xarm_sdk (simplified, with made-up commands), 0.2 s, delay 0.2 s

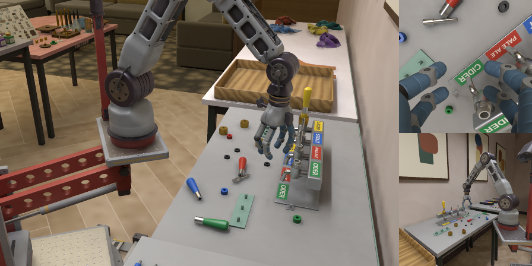R 676 -343 133, 1 1 -100, 96 27 1, 45, tips 18 -31 147, 18 31 147, -18 31 147, -18 -31 147. Base. Camera 130 -1254 700, 29 85 -45, 95 -31 2
arm.set_servo_cartesian([675.7, -343.2, 132.6, 179.2, -0.6, 105.5])
arm.set_gripper_position(306)
arm.move_thumb(18.4, -30.6, 146.9)
arm.move_index(18.4, 30.8, 146.8)
arm.move_middle(-18.4, 31.3, 147.1)
arm.move_ring(-18.4, -31.0, 146.8)
base.move(0.0, 0.0, 0.0)

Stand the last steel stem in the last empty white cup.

arm.set_servo_cartesian([638.6, -297.8, 99.8, 179.7, -0.2, 68.1])
arm.set_gripper_position(309)
arm.move_thumb(18.4, -30.6, 146.7)
arm.move_index(18.4, 30.6, 146.8)
arm.move_middle(-18.4, 30.9, 147.2)
arm.move_ring(-18.4, -31.7, 146.7)
